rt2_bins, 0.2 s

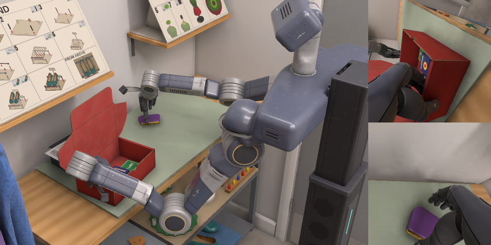R 716 -96 48, 0 0 -100, 76 -65 0, 82, tips 15 -1 126, 21 96 126, 4 98 126, -13 97 122, -28 98 106. L 535 352 72, 58 0 -81, 8 99 6, 5, tips 16 -35 124, 21 -56 126, 4 -54 125, -12 -51 121, -27 -51 109. Base. Camera -407 1090 1033, 52 -67 -53, -79 -61 0

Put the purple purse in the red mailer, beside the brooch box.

0 128 128 118 128 128 128 64 128 138 130 128 123 129 128 125 128 128 128 128 128 127 129 128 128 128 128 128 128 255 128 128 128 128 128 128 128 128 128 128 128 128 128 128 128 128 128 128
